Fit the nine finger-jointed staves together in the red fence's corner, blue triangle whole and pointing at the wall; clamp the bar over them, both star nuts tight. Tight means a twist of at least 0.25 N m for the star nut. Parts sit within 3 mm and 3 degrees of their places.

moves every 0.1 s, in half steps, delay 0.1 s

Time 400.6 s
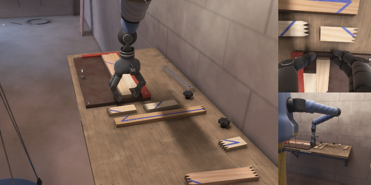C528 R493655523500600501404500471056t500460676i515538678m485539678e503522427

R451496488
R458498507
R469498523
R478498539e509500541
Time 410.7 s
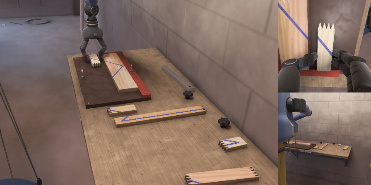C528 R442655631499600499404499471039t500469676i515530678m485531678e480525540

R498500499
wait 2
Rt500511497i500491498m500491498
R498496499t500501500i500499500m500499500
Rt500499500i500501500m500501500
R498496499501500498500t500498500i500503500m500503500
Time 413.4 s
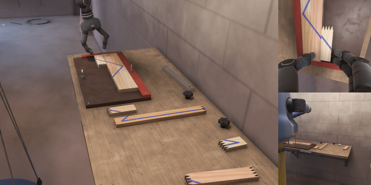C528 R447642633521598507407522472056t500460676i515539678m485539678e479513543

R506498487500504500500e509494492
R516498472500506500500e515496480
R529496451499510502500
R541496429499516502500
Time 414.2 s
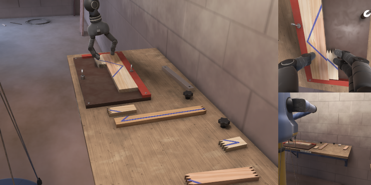C528 R462642609520598503403520489056t500460676i515539678m485539678e491512524

R564496391499526504500e544492394
R563496393499524504500e537488394
R563496393499524504500e533490389
R565500389499524504500e531500382
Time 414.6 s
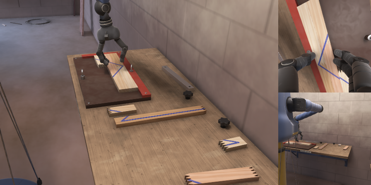C528 R476641585517599500402517507056t500460676i515539678m485539678e500509501

R565492393499524502500e525496382
R565494393499524502500e518496382
R562500390499526504500e514502382
R563494393499524504500e508500382
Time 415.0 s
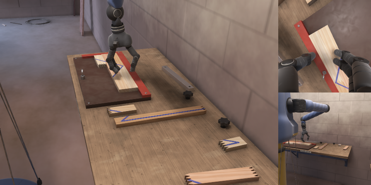C528 R491642561515599497404515525056t500460676i515539678m485539678e506509475

R565494393501524503500e502496380
R561500392501524503500e496504385
R566492391501524503500e491498383
R562496390501524503500e486502386
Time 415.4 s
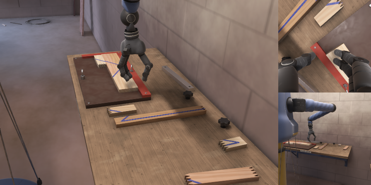C528 R505641538511599496410512542056t500460676i515539678m485539678e507508448

R564494391501526503500e482502391
R563494393499524502500e479500398
R564498391499524502500e475504399
R564498391501524503500e472504406
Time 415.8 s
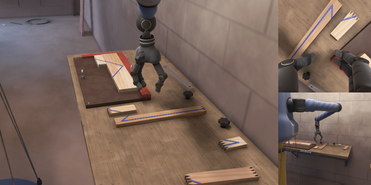C528 R519640514508600495419509558056t500460676i515539678m485539678e503507424

R564496391501524503500e470502408
R563492393502524501500e470502420
R561496392502526501500e468508424
R564494391502526501500e468510430
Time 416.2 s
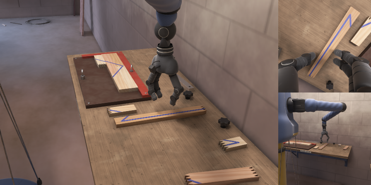C528 R533640490505600496431507572056t500460676i515539678m485539678e496507405

R564494391502524501500e469506435
R564496391502524501500e473508449
R564494391502524501500e475508456
R561494392502524501500e475510456
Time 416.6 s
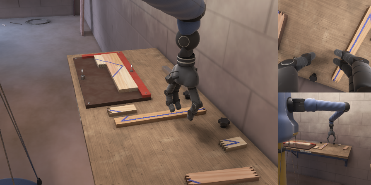C528 R548640467503600497445504584056t500460676i515539678m485539678e489508390

R561492392502524501500e480506466
R564496391502524501500e486508478
R564496391502524501500e488510479
R561494392503524499500e491510489
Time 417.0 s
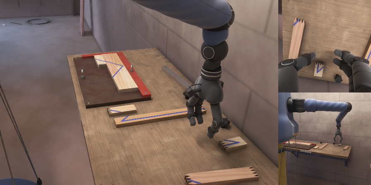C528 R562640443500600499461501592056t500460676i515539678m485539678e484509382

R561496392503524499500
R558504395500524500500
R550518413501520498500
R539532435501514498500
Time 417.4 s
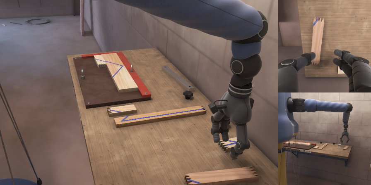C528 R576641420499600501478499598056t500460676i515539678m485539678e483511379

R518538464501508498500
R506532487499504497500
R499516497
hold
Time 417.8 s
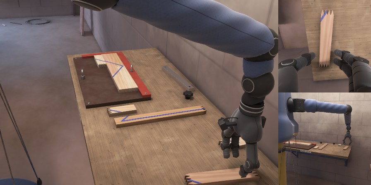C528 R580649413500600502484498599056t500460676i515539678m485539678e484516381

hold
R497496503
hold
hold
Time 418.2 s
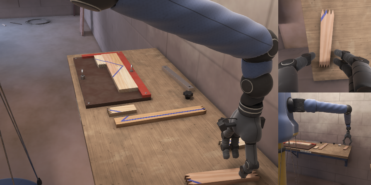C528 R580649413500600502483498599056t500460676i515539678m485539678e484516381

hold
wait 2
R497504503
R499512504
R499524502
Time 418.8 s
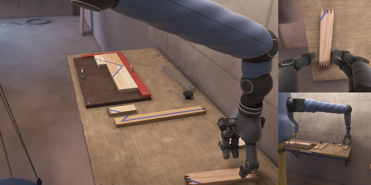C528 R580649413500600502483498599056t500460676i515539678m485539678e484517382

R499530502
R497534501e517522525
R497530501
R496522501
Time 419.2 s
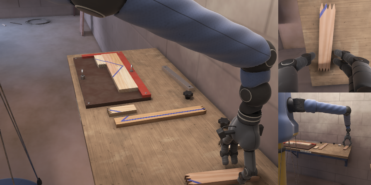C528 R581656413500600502483498599056t500460676i515539678m485539678e486520384

R496514501
R496508501
hold
hold
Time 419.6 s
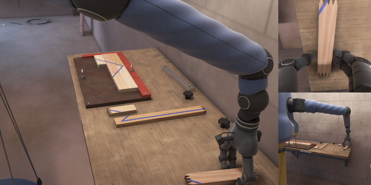C528 R581661413500600502483498599056t500460676i515539678m485539678e486522385

Rt500508500i500491500m500492500
Rt500505499i500496499m500496499
Rt500518496i500487497m500487497
Rt500529491i500478494m500478494
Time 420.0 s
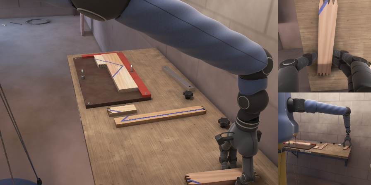C528 R581661413500600501483499599046t500465676i515534678m485534678e486522385

R497486501t500529489i500476493m500476493
R497470501t500528489i500476493m500476493
R494448506500498500500t500528489
R484426518500494500500
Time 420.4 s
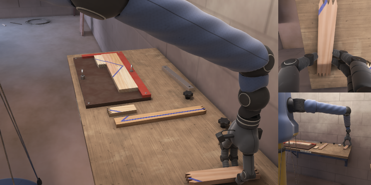C528 R581658413500600502483499599038t500469675i515530677m485531677e486521384

R466426544500488500500
R443454576499480502500
R428480601499474502500e503482503
R423492609501470503500
